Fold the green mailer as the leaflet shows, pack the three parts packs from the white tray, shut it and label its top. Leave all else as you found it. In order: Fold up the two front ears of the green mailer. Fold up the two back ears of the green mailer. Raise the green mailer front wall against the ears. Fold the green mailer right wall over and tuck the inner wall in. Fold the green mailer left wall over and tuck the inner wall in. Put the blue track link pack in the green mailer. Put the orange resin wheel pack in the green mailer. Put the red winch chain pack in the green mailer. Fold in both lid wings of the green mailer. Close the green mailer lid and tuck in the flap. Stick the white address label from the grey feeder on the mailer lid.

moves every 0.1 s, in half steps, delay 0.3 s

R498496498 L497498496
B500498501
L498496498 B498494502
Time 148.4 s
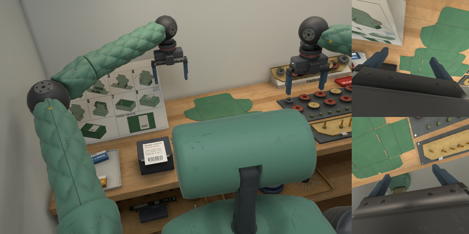C533 R601643497500600500599500513110e691609410 L482643540500600500599500513110e397603446

B496487504
B495480506
R503498495 B493474509
B491468511
B490463512
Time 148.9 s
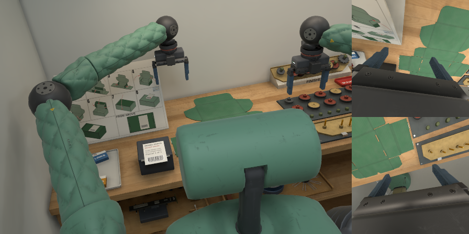C533 R603643497500600500599500513110e693609411 L484643539500600500599500513110e400603445

B489458513
B488454515
B487450517
B486447517
B486444518
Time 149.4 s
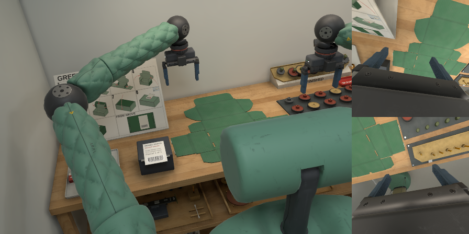C533 R615643498500600500598500518110e708609415 L495643535500600500598500518110e413603438

B486444518
B485442519
B485442519
L499496496 B485444518
B485444518
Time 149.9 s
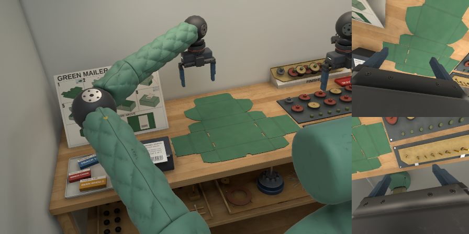C533 R634643501500600500597500524110e731609424 L511643529500600500597500524110e435603428

B486446518
B487448517
B488453515
B489458514
B490463512
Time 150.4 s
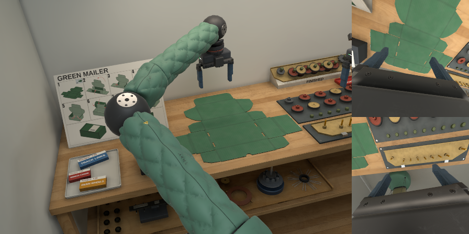C533 R652643505500600500595500531110e754609436 L527643525500600500595500531110e459603418

B491468510
B493474508
B495480507
B496486505
B498493502
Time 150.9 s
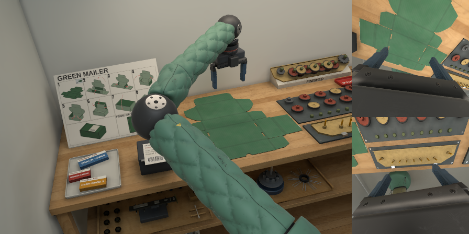C533 R664643508500600500594500535110e770609445 L539643522500600500594500535110e477603412

hold
hold
hold
hold
hold
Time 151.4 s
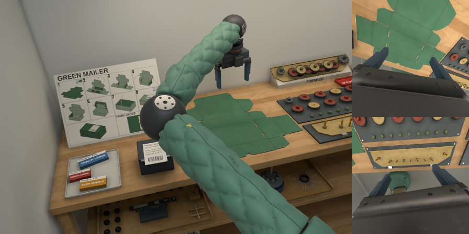C533 R667643509500600500593500536110e775609447 L542643522500600500593500536110e482603411

R499496496
R493496495500500502500 L497498496
R485498494499502504500
R478500491497504507500
R470500486496504511500
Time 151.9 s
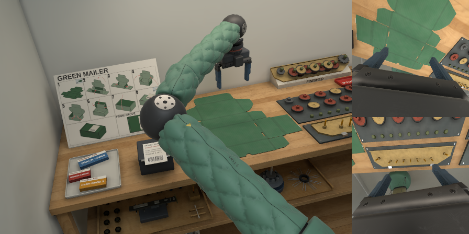C533 R667643509500600500593500536110e776609447 L542643522500600500593500536110e482603411

R461500484496506515500e486496512
R455500481494508515500e486494512
R448498478491510518500e484500517
R437498473487512522500e484500517
R431496470485514524500e484498517
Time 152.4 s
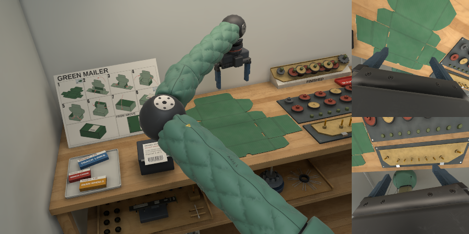C533 R660644507490599497594510532110e775609448 L542643522500600500593500536110e482603411

R428494464484516527500e482500517
R419490462480518529500e483504519
R417486460476520530500e481502519
R411478459472524530500e479500521
R411472457468526531500e479502521
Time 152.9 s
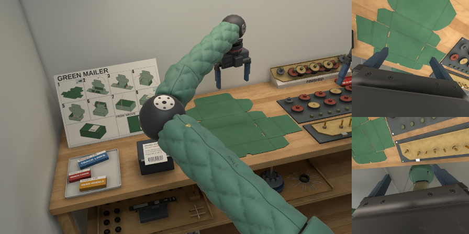C533 R642644499468594486593534517110e772608450 L542643522500600500593500536110e482603411

R406468456462530532500e477502522
R409462457458532531500e477504522
R407454459454534531500e475506524
R407450463448536530500e474508526
R411446471444538529500e474508526
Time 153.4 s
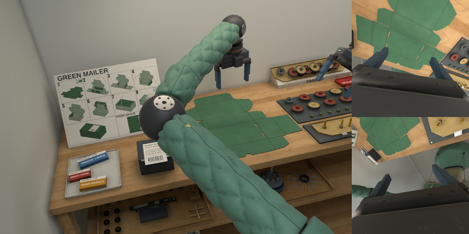C533 R618638489440575473580558482110e768608454 L542643522500600500593500536110e482603411

R414444479437540528500e472508527
R421442488435540524500e472510527
R427444499429540523500e472512527
R433446512424542522500
R439450523418544519500
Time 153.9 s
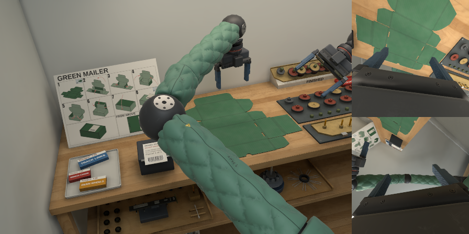C533 R595625481414540469549550429110e763608459 L542643522500600500593500536110e482603411

R447458534416544517500
R454468545413546515500
R462482554409546514500
R471494559407546512500
R479510562407546512500
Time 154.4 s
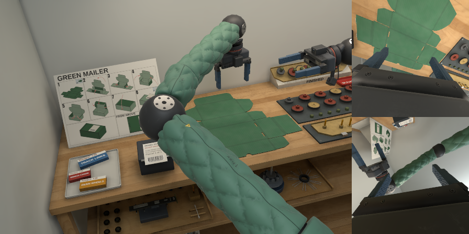C533 R579613488401508489510489401110e756609464 L542643522500600500593500536110e482603411

R485526563403548511500
R493542562403548511500
R503550558403550511500
R512558553406552510500
R521560547406554510500
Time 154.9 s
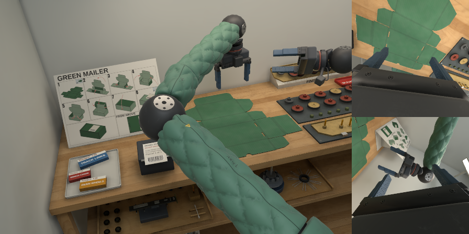C533 R572616505404506528480416449110e750611468 L542643522500600500593500536110e482603411

R528560540409556512500
R533554531417556513500
R538554523421556512500
R541550514425556511500e480520515
R541546506429556511500e480520515
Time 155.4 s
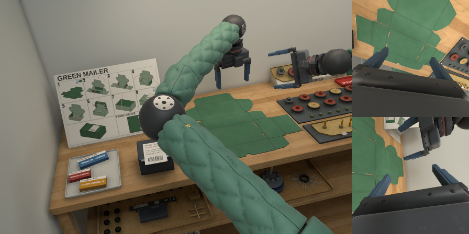C533 R578632518424535555488409541110e745615473 L542643522500600500593500536110e482603411

R542542498432556508500e480518515
R541538490438554505500e484514513
R542536482444554502500e482516513
R541530476447552500500e482516513
R540526472449550500500e482518513
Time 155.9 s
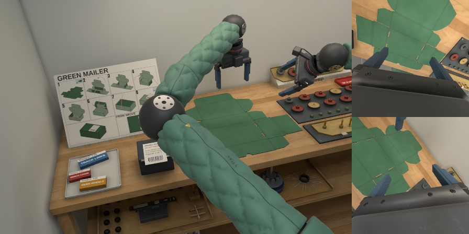C533 R589646521449567554531455584110e742619475 L542643522500600500593500536110e482603411

R540522468455548497500e487516510
R537516466459544494500e483514511
R533512465462540492500e484518513
R531508465466538491500e485514510
R531506465470534490500e485510508
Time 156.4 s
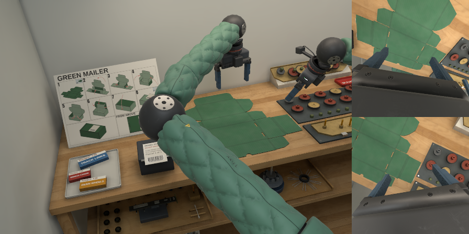C533 R600654514471588537569493572110e740621477 L542643522500600500593500536110e482603411

R529502465472532490500e489512508
R525498468476528489500e483516511
R524496470480524489500e483516511
R520496475482522489500e489510508
R517494477484518490500e489510508
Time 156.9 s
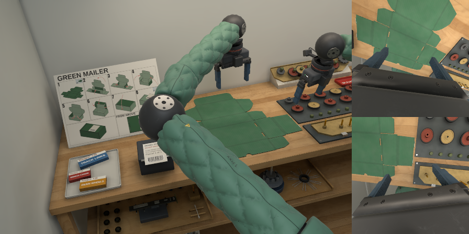C533 R609656506487598516589504546110e739623478 L542643522500600500593500536110e482603411

R515494480487514492500e487514508
R512494484491512493500
R510496486493510495500
R506494489495506497500
R503496493497504496500
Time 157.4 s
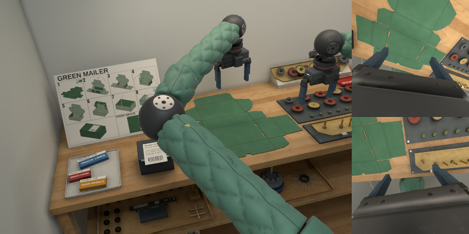C533 R614656500497600503596502529110e738625479 L542643522500600500593500536110e482603411

hold
R497496496500500500500
R500496498
hold
hold
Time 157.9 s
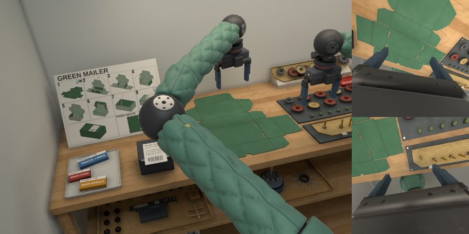C533 R616655499500600500597500525110e737625479 L542643522500600500593500536110e482603411

hold
R497496494
R497494494
hold
hold
hold
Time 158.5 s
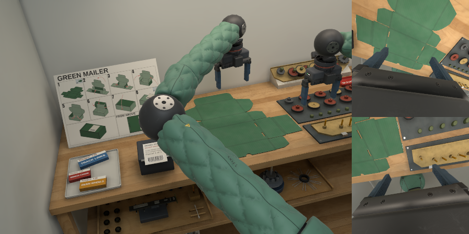C533 R616655499500600500597500525110e737625479 L542643522500600500593500536110e482603411

R479508493500502500474 L472514464500504500480
R460522488500502500460 L443534432500506500460
R447528484500502500460 L427542418500508498500e426534438
R447526486500504500460 L431540419500508498460e434530439
R454528489500504500462 L435540419500508500463e436532437
R456528488500504500462 L437540418500508500462e437534433
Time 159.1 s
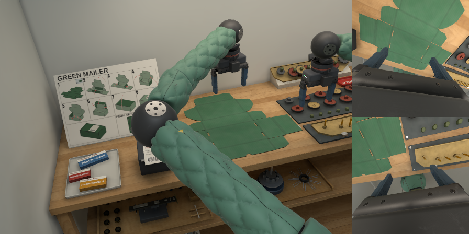C533 R611658498500600500597500524089e733626481 L536647515499600500594501534109e474605404

R458528490 L433542419500508500500e441534430
R462530490500502500488 L433542421500508500480
R471532492 L435540421500508500500
R479534493 L438540422498508500489
R489536496 L450546435498506500500
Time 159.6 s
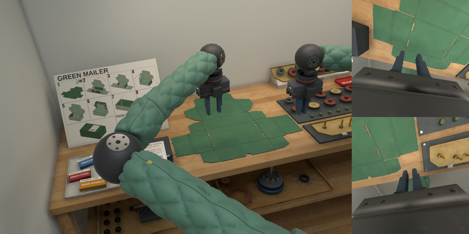C533 R599666495500600500598500521012e723628485 L518658494500600500596500527031e456612384

R495538497500502500500 L463556453500506500500e476532461
R500538500 L482566476e487530484
R502536500 L495566491
R504522499 L502542498
hold
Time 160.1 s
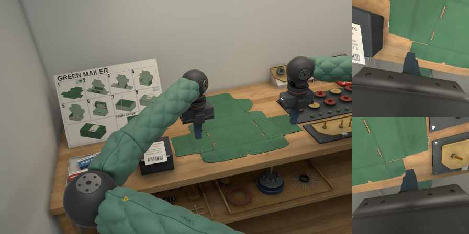C533 R593677494500600500598500520000e719634487 L503673476500600501598500520000e443622363

R502496498 L502496498
hold
hold
hold
R504498499 L504496499
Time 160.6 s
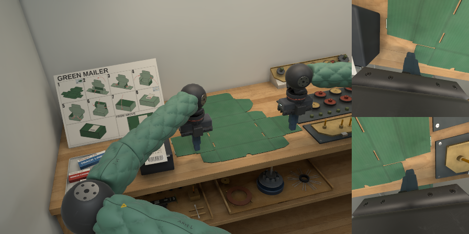C533 R593681494500600499598500520000e719636487 L502681475500600500598500520000e442625363

R506498501 L506494499
hold
hold
hold
R496524499 L500524502
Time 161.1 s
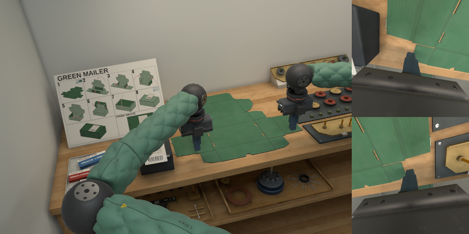C533 R594681494500600499598500520000e719636487 L502681475500600500598500520000e443625363

R490548500e485524506 L499548504
R490550500 L501550504
R494534499 L504534501
R499526496 L506524497
R501520496 L506520497
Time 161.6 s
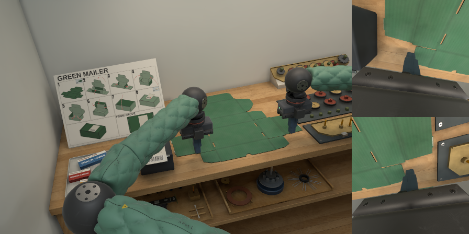C533 R592688494500600499598500520000e718639488 L502688476500600500598500520000e442628364

R500510498 L504510499e507504517
hold
hold
hold
R498506498 L508506499
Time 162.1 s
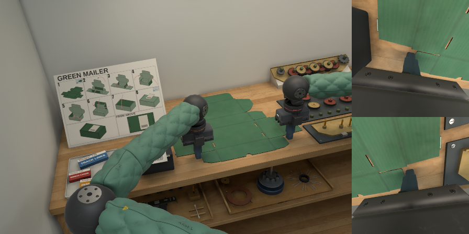C533 R592692494500600500598500520000e718640488 L503692476500600501598500520000e442629365

R493502497 L512502500
R487502496 L518500501
R485500494 L520498501
R489492496 L514492500
R491482495 L512482500
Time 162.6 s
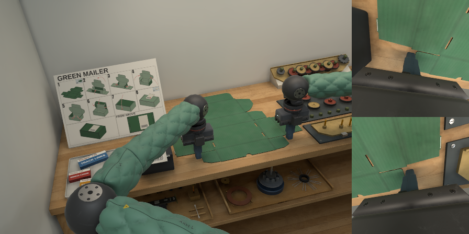C533 R591692494501600500598499520000e717640488 L503692476500600500598500520000e443629365

R487466494 L516464502
R487458492 L520456501
R499476496 L508476497
R514506500 L491506495
R516526502 L487526496
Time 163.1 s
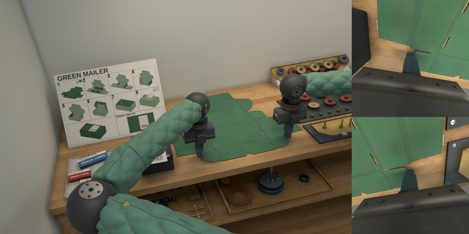C533 R590689494502600500598498520000e715639489 L504689476499600500598501520000e443627366

R510530500500500502500e506516499 L494530499e501512506
R500516498 L504518499e504508512
R491498497 L512498500
R487476496 L516476500
R487460496 L516458502
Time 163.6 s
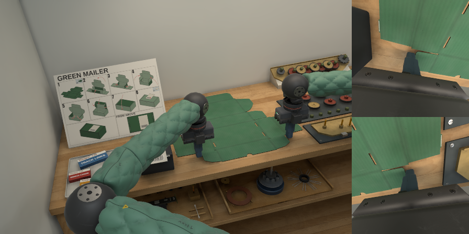C533 R591691494501600500598500520000e717640488 L503691476500600500598500520000e443628365

R477450493501500504500 L527448504500500498500
R466452491499500506500 L537450506499500496500
R458460488499500508500 L548460509501500492500e514488528
R452472489497500509500 L554472510502500490500
R448484488497500509500 L556484510502500490500
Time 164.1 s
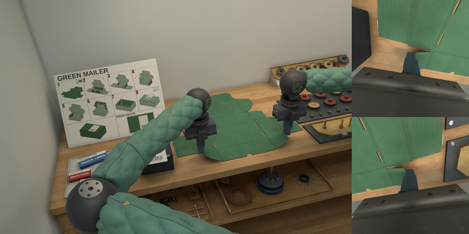C533 R588685493500600500598500520000e714637489 L506685477500600500598500520000e444626367

R443492486498500510500e453504509 L558492509503502491500
R448508488500500510500e459512508 L558506509503502491500
R450518487500500510500 L556518510502500490500
R456532488499500508500 L550532507501500492500
R466540491499500506500 L539540506501500496500
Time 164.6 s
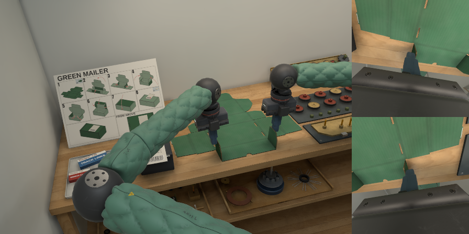C533 R575679490493600498598508520000e704635491 L520679479508600502598492520000e447624372

R479540495 L525538502e510520523
R493528497 L512524500
R508492499502500498500 L495490497498500502500
R525456502503500493500 L481458493497500507500
R548438507502500490500e516462496 L456440488498500510500
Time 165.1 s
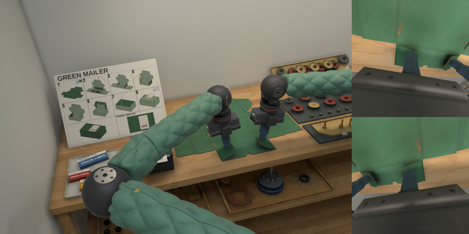C533 R564688488487599497597513520000e697641492 L531688482513599503597486520000e449628378

R567444514502500488500 L437444487498500512500e495474483
R574464533502500486500 L423464501498500514500e496480486
R566490551502500486500 L425488524498500514500
R544510574 L435508552
R520510592 L449510578499500504500
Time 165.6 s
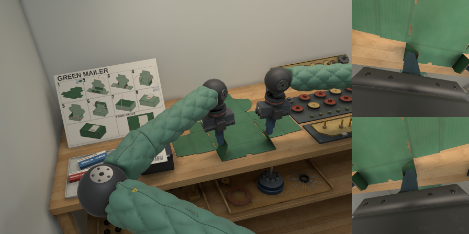C533 R572680490494600499598507520000e702635491 L522679480507600501598493520000e448624374

R509510598 L457508589e534510564
R506508596 L461508587e536510563
R506506596 L460504585e538514565
R506504596 L461506587e543518568
R506506596 L461506589e550516573
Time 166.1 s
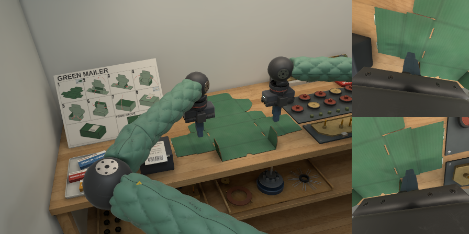C533 R582681513500600499598500520000e706635491 L504681498501600499598500520000e453624383

R506506592 L462508585e552518573
R505504558 L478504552
hold
L500494498
hold
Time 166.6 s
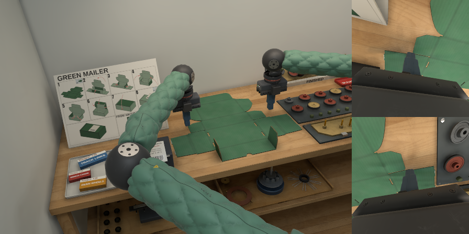C533 R583683539500600499598500520000e701636492 L493683520501600499598500520000e462626397

hold
hold
R498500500
L502498498
hold
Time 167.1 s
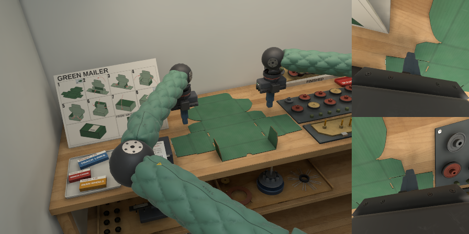C533 R584683539500600500598500520000e701636492 L493683521500600500598500520000e462626397

R500496498
hold
hold
R496518501 L500518498500498500500
R492536501500498500500 L499536496
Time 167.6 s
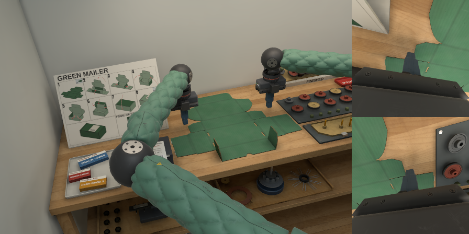C533 R583683540500600500598500520000e701636492 L493683521500600500598500520000e462626397

R490540500 L500540498
R494528499 L504528499
R495516497 L510516499
R495508495 L512508498
R491500495 L512500500
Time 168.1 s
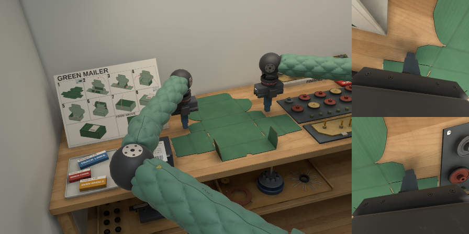C533 R581690540500600499598500521000e699639492 L492690521500600500598500521000e461629397

R489498496 L514498502
R489492496 L512492502e517502522
R489482496e480494501 L512482500
R487466494 L516466502e515496516
R485454492e476490504 L518456501e515494516
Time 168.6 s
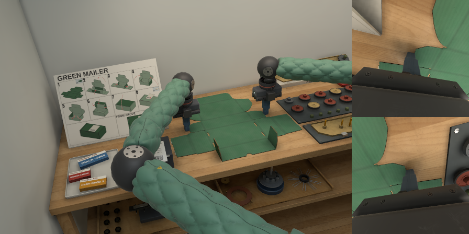C533 R580692540501600500598499521000e697641492 L494692521500600500598501521000e462630398

R497474494 L508474499e513498516
R514512500 L491512493
R515528504 L485528496
R508528501 L491530497
R499516496 L504518497
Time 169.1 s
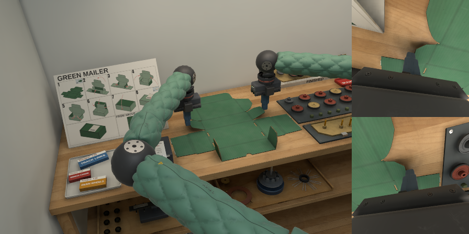C533 R579686539501600500598499521000e696637492 L495686521499600500598501521000e463626398

R491498495 L512498500
R487476494 L516476502
R487458494 L516458502
R477450493500500502500e466482503 L527448502502500498500e519486521
R466450491501500504500 L537450504501500496500
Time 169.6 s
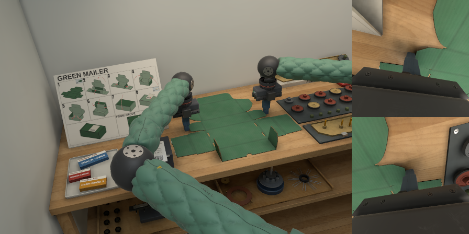C533 R580692540500600500598500521000e698640492 L494692521500600500598500521000e462630398

R456458488499500508500 L546458507501500492500
R450472487498500510500 L552470510502500490500
R446484488498500510500 L556484512502500490500
R446494488499500508500 L556494512503500491500e525512531
R445506486500500510500 L558506509503500491500e525514533
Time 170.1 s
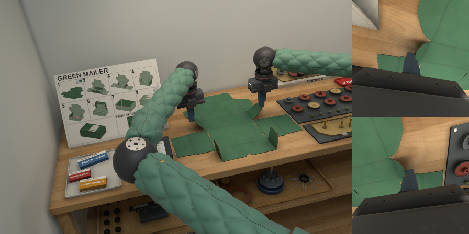C533 R573681538498600499598502521000e693635493 L501681522503600500598497521000e464625400

R449518485498500510500 L556516508503500491500
R458532488499500508500 L548530507501500492500
R464540489499500506500e466526501 L537540506501500494500
R477540493e474524500 L525540504
R491526497500500500500e478524501 L510528500e513528518
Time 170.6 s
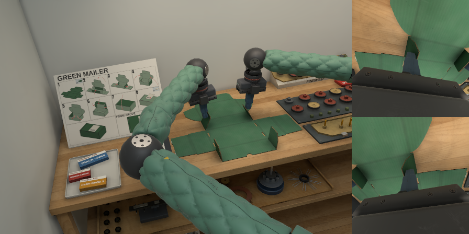C533 R559681535489599497597511521000e684638493 L515681526511599503597489521000e467627404

R508490499501500496500e484506500 L495492497499500504500e512502512
R525456502503498493510e492482499 L479456493499502508510e512478510
R548440507504490489507 L460440488500510510507
R564444509504480487509 L443444484498518512509
R568446510504476487500 L435448484498522514500
